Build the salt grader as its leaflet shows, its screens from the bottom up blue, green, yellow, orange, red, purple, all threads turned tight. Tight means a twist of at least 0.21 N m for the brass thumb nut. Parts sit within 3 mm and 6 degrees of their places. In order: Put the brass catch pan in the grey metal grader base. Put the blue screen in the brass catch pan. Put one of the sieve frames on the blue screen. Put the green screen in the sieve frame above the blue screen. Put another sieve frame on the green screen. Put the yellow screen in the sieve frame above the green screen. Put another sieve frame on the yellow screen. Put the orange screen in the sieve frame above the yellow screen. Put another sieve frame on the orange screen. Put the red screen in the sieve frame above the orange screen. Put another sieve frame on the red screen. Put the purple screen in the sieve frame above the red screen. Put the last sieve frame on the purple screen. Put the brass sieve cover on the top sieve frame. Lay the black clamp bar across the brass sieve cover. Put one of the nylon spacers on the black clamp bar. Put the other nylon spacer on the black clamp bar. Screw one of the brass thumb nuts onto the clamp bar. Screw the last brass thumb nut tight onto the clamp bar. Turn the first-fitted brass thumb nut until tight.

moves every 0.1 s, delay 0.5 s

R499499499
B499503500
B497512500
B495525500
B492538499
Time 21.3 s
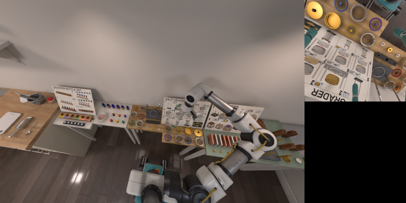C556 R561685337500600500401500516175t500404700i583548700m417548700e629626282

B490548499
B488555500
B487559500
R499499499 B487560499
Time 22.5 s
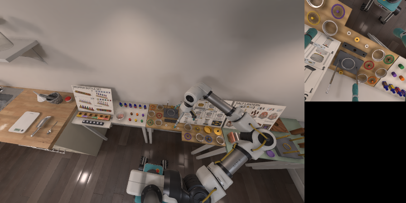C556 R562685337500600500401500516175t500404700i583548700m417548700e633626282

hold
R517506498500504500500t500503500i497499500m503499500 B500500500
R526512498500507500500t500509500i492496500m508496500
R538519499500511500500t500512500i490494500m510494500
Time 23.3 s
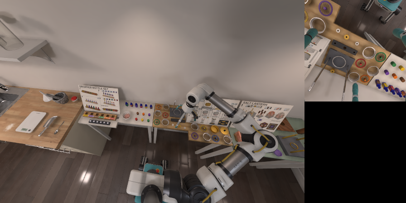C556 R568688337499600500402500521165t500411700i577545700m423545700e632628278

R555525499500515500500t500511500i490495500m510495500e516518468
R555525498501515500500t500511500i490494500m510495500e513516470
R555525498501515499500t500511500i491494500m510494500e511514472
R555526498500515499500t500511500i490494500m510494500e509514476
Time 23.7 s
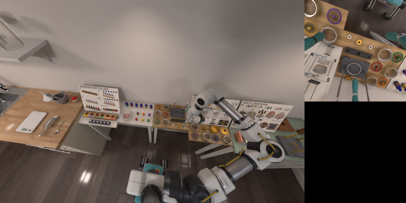C556 R585696337499600499407500536138t500425700i566538700m434538700e639636268

R555526499500515499500t500510500i491495500m509494500
R555526499500515499500t500510499i487493499m512493499
R554525499501515499500t500501500i499500500m501500500
R554526498501515499500t500499500i501500500m499501500
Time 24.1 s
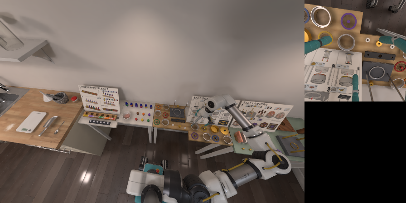C556 R605706337499600500416499554109t500440700i553530700m447531700e644642257

R554527499501514499500
R554528499500514500500
R553528499500514500500
R550530499500514499500
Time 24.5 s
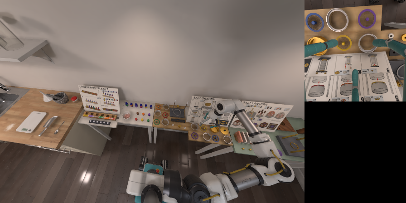C556 R626716337499600499427500569083t500451699i541524699m459524699e646647251

R544531498501512499500e501505503
R529530499501508499500
R515525499501504499500
R504515499
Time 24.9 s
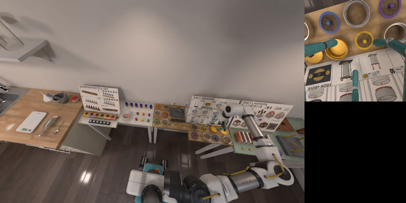C556 R648728337498600499443500582088t500450700i544525700m456526700e647650248

R500506499
hold
hold
hold
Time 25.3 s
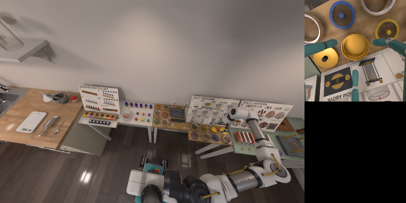C556 R658738337499600500451500587088t500450699i544525700m456526700e646652249

hold
hold
R497497499
R497496499
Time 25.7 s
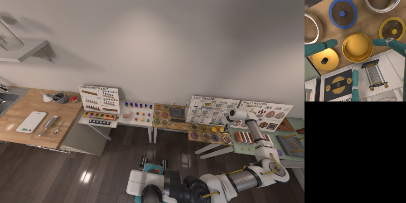C556 R659740337499600500451500587088t500450699i544525700m456526700e646653249

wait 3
R496507498
R494515498t500503500i497499500m502498500
R495519498t500505500i496498500m507496500
R497516499t500505500i496498500m504497500
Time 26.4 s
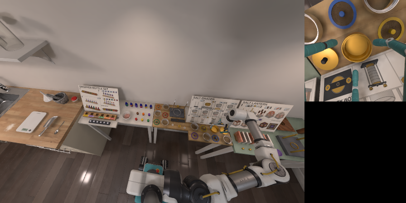C556 R658740337499600500451499587088t500450700i544525700m456526700e646653249

R498510499t500505500i496497500m504498500
Rt500505500i496497500m504498500
Rt500502500i497498500m503498500
Rt500506499i492496499m509495499
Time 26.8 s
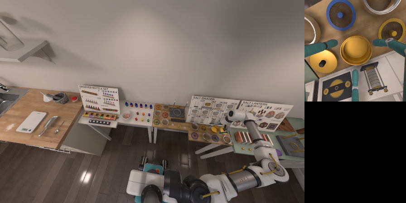C556 R657744337499600500451500587082t500453700i541524700m459524700e646654250

Rt500511498i486492497m515492497
R498497499t500513498i484491497m517490497
R496488499
R491479501500499499500m515490497
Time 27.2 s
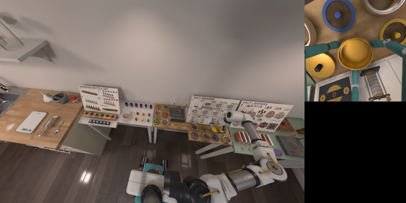C556 R657747337499600500451500587072t500458699i537521699m463521700e646655250

R477474503500496499500
R461475506500494500500
R449478509500491500500
R443481510500490500500
R440485511500489500500e496493517
R439488510499489501500e496492520
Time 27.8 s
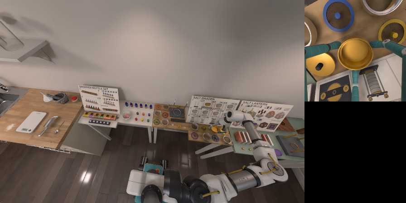C556 R654742338500600500449500586071t500459699i536521699m464521699e646653249

R439489511499489501500
R440491511500490500500
R440492512500490500500
R439494512500490500500
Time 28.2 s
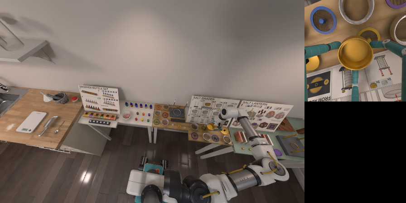C556 R638736341500600501441500581070t500459699i536521699m464521699e645651253

R439495513500490501500
R440496516500490501500i485490497e484494535
R442497520500491501500e481494539
R444498524500492500500e476495542
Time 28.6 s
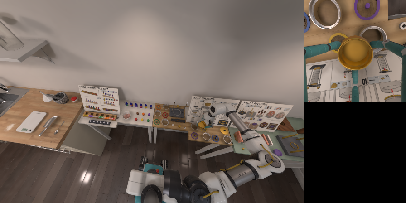C556 R613732346500600500429500571070t500459699i536521699m464521699e643648262

R448501531500494500500e472500543
R454501539501496500500e469502544
R463503546501499501500e465503545
R472505550501501501500
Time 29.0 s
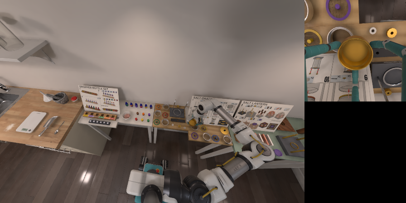C556 R594732351500600500422500562070t500459699i537521699m464521699e636647276

R483507550501503500500
R492511546501503500500
R498514533501503500500
R501516518
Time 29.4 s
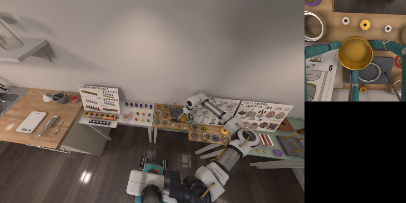C556 R576732362500600499418500557070t500459699i537521699m464521699e625646293

R501510506
R500504501
hold
hold
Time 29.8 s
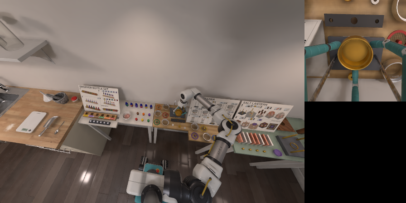C556 R571737382499600499420500560070t500459699i537521699m464521699e613650304

hold
hold
hold
R498500499
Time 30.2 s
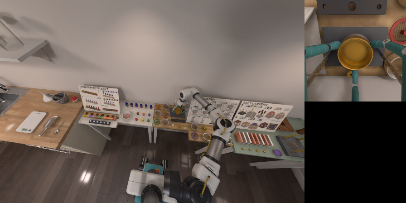C556 R572740384499600500420499560070t500459699i537521699m464521699e612651305

R498502499
R498504499
R499504499
R499504499
R499504499
hold
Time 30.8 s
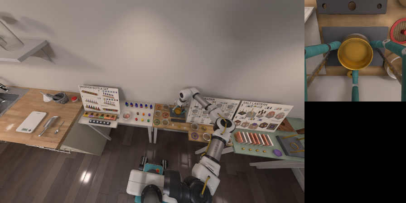C556 R571741384499600500420499560070t500459699i537521699m464521699e612652305

hold
Ri486489497
hold
hold
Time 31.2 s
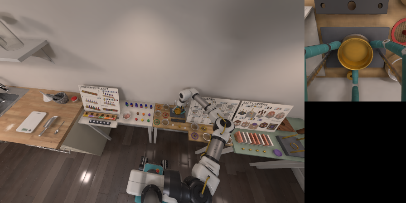C556 R571743384499600500420499560070t500459699i537521699m464521699e612653306

hold
R499499499
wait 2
R499500498t500506499i492495499m507495499
Rt500500501i500500501m500500501
Rt500499500i501500500m499500500
Rt500499500i502500500m499501500
Rt500498499i502501499m499501499
Rt500497500i502501500m498501500
Rm498501500
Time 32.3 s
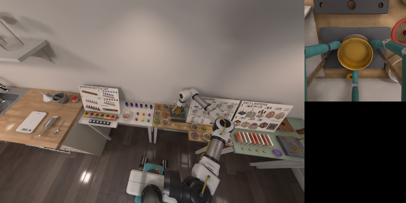C556 R571743384499600500420499560073t500457700i538521700m463522700e612653306

Ri501501500
R499493500t500499500
R499484499i500501500m499500500
R498477494t500506500i495498500m505497500
R497476483500498499500t500512500i490495500m510494500
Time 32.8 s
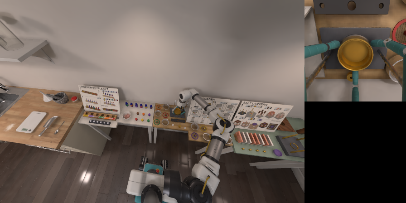C556 R571744383499600500420499560079t500454699i540522699m461523700e612653306

R499480469500496499500t500512500i490494500m510494500
R504485455500494500500t500512500i490494500m510494500
R513489447500493500500t500512500i490494500m510494500
R524492445499494500500t500512500i490494500m511494500
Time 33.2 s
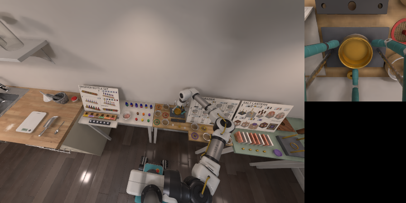C556 R571738382499600500420499560073t500458699i538521699m463522700e613651305

R533494449499495500500t500501500i498499500m502499500
R541496455t500505499i492496498m508495498e535500452
R545497460t500502500i496498500m503498500e531501451
R548498463t500504499i496498499m505497499e527503451
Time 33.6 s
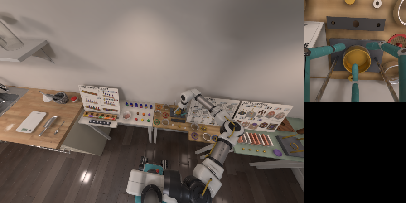C556 R574733367500600501416499554040t500475699i524513699m477514700e623647295

R550498466499501500500t500500501i501500501m499500501e524504451
R552498468499502500500t500502500i497499500m503498500
R553499469t500506499i492495498m508495498
R553499470499502499500t500499500i500500501m499501500
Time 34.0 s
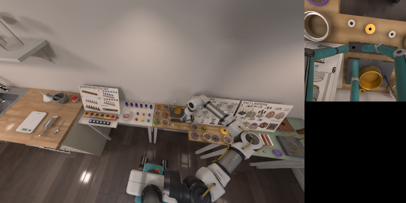C556 R590732351500600501414499551026t500480699i517510699m483510699e636646278

R554499471500503499500t500497501
R553498471500503499500
R554499471500503500500i502501500
R554500471500503500500
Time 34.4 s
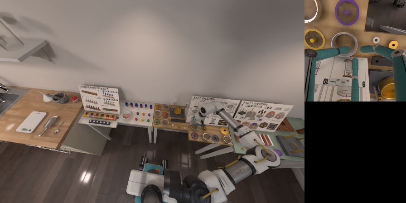C556 R609732339499600500415499553015t500484698i512507698m489506698e644648260

R554502472500503499500
R554503472499503499500
R550505473499503499500
R545508476500503499500
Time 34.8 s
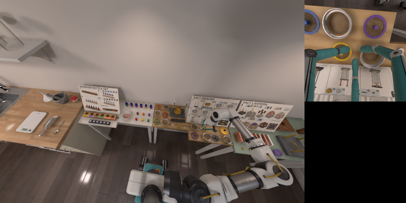C556 R629732329499600501417499556026t500480700i517510700m483510699e648652244

R533512482500502499500
R519516489
R507516495
hold
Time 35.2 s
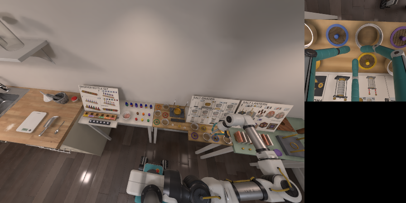C556 R649734320499600500419500559027t500480700i517510700m483510699e648655232

R499502499
hold
hold
R496505499
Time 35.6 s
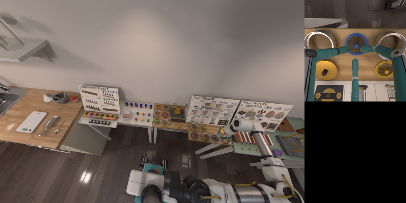C556 R656740316500600500420500560027t500480700i517510700m483510699e648656228

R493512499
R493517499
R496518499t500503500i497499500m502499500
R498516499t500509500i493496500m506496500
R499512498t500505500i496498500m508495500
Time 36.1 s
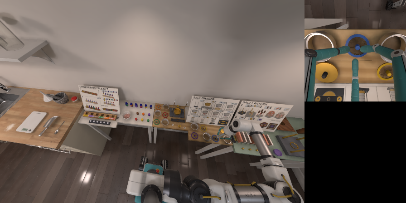C556 R656741316500600500420500560027t500480700i517510700m483510699e648656228

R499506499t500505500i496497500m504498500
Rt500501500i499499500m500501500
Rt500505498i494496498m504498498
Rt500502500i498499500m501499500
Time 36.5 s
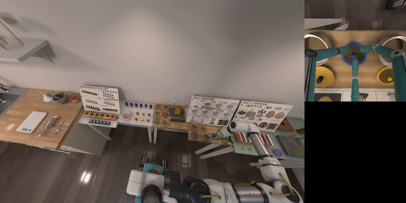C556 R655747316500600500420500560023t500482700i516509700m484509699e648657229

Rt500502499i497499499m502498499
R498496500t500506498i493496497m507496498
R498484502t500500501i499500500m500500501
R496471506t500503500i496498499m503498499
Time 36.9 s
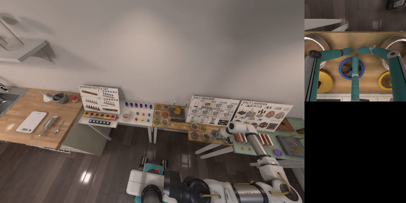C556 R655750316500600500420500560009t500490699i510505699m490506699e648657229

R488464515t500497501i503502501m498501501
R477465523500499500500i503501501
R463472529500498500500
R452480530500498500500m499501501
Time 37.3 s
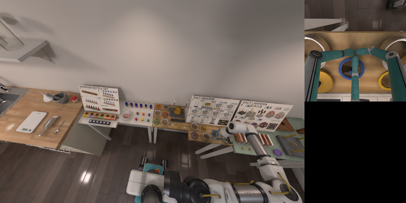C556 R654748316500600500420500560001t500493698i506503698m494503698e648657229

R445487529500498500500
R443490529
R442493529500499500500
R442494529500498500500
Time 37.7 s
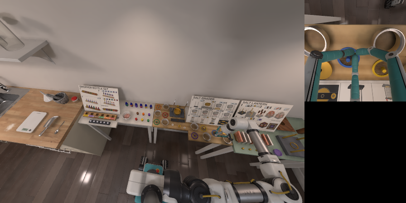C556 R648736324500600500419500559005t500490699i508504699m492504699e648655235

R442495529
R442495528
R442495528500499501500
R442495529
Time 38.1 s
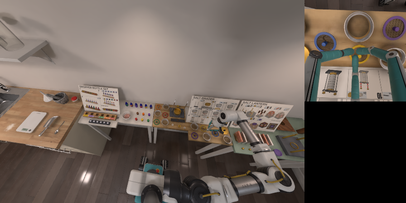C556 R628733335500600500418500558006t500490699i508504699m492505700e647654248

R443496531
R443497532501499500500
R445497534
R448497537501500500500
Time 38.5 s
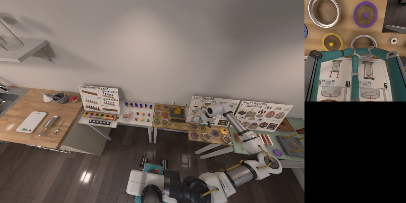C556 R609732344501600500417501556006t500490699i508504699m492505700e642653264

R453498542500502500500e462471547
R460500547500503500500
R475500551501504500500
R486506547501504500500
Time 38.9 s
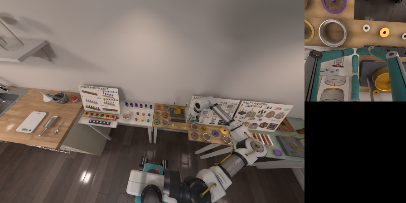C556 R589731355500600500417500555006t500490699i508504699m492505700e633652282

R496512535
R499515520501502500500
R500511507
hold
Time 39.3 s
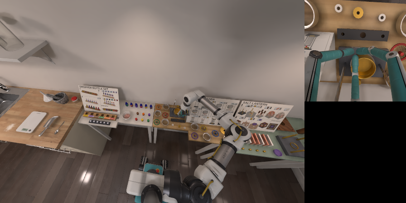C556 R572731374500600499418501558006t500490699i508504699m492505700e619646300

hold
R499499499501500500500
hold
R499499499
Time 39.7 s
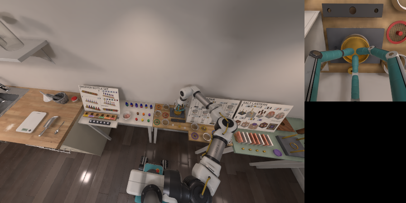C556 R571736384500600499420501560006t500490699i508504699m492505700e612649305

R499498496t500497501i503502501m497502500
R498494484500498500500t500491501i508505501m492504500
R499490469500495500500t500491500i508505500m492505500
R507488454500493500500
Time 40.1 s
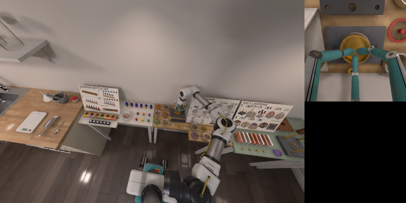C556 R572737384500600500420500560006t500490699i508504699m492505700e612649305

R517489446500492500500
R531493447500492500500
R541495453499494500500
R549497460499496500500e534501453
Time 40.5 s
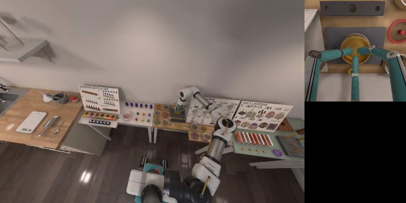C556 R571736381500600500419500559019t500484700i514508700m486508700e616648302

R553498465499497500500e530502453
R556498469e527504454
R557498471499499500500e522506454
R558498473e519507456
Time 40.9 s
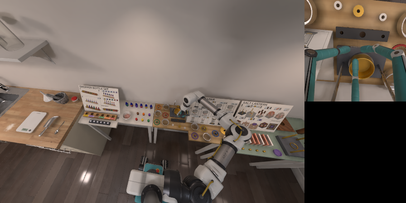C556 R582732361500600501414499550026t500480700i517510699m483510700e630647287

R559498475e516507458
R559499475e514507461
R559499476500499499500e512507463
R559500476e510507465
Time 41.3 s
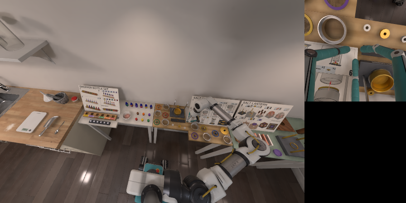C556 R602732350499600501412499548026t500480700i517510699m483510700e640648269

R559500476e508507468
R559502475e506507472
R558503476e504507476
R554506478e503506481
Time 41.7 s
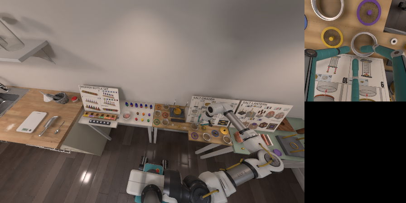C556 R624732341499600501412499547026t500480700i517510699m483510700e646650254

R546510481
R530515487
R515518493
R504513497
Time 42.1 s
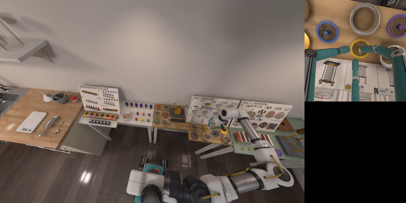C556 R646733332499600501412499547026t500480700i517510699m483510700e648652243

R500505499
hold
hold
hold
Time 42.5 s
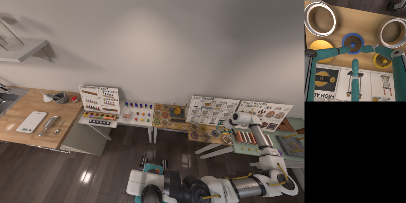C556 R658737328499600500412499547026t500480700i517510699m483510700e648654239

hold
R497506501
R495513502
R496518501
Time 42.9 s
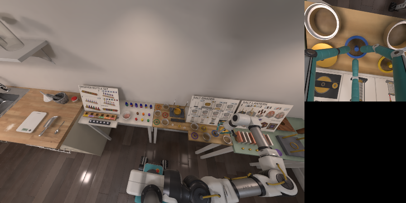C556 R659740327500600500412500547026t500480700i517510699m483510700e648654239

R497518500t500503500i498499500m503498500
R498516499t500505500i493496500m505497500
R498512499500500500500t500505500i492495500
R499507499t500505500i496498500m505497500
R499502499t500505500i497498500m505497500
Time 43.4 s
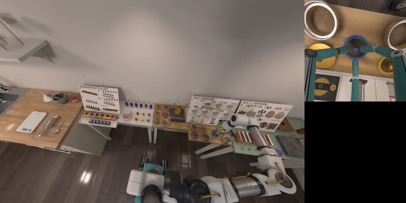C556 R659745328500600500412500547026t500481700i517510699m483510700e648655240

Rt500504499i495497499m505497498
Rt500508497i489494496m510494496
Rt500512495i484491493m515491493
R498497499
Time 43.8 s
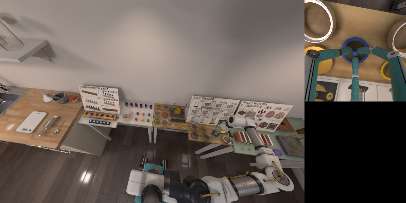C556 R658750328500600500412500547011t500488700i510506699m489506700e648656241

R496488501i486492494m515491493
R491478503
R478472510
R464472517
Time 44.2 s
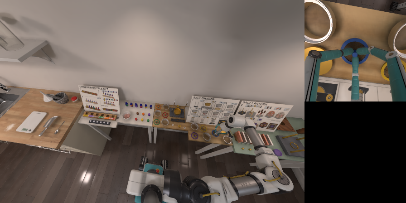C556 R659750328500600500412500547007t500490699i508505699m491506699e648656241

R453476522499501500500e497491522
R447480523e496491525
R443484522e495491527
R442487521500501500500e494493527
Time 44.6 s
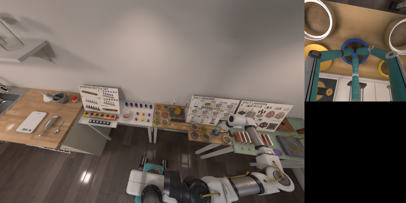C556 R655744330500600500412500547007t500490699i508505699m491506699e648655241

R441489520e493493529
R441491520e491494531
R441492520500501501500e489494533
R441492520
